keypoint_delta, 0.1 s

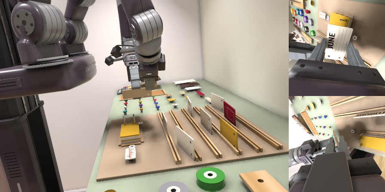R 1 131 698, -3 74 68, -7 67 -74, 14. L -47 159 750, 4 72 -69, -8 69 72, 55. Base. Camera 292, -3 23 97, 99 12 0

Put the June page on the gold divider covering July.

R509499492507511490497507488 L502498487484502509501516512 B500500500
